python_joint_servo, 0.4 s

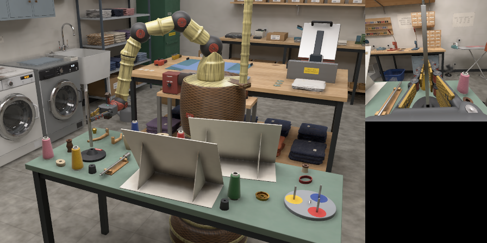R joints 36 52 42 74 120 84 11, 712 -204 204, 92 39 -1, 39 -92 0, 11. Torso joints 372. Base. Camera 1533 1287 805, -66 -67 -35, -71 70 1
arm.servo_j([0.635, 0.902, 0.736, 1.287, 2.090, 1.458, 0.183])
arm.gripper.move(0.011)
torso.move(0.372)
base.move(0.000, 0.000, 0.000)

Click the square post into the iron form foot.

arm.servo_j([0.632, 0.914, 0.740, 1.279, 2.104, 1.466, 0.171])
arm.gripper.move(0.000)
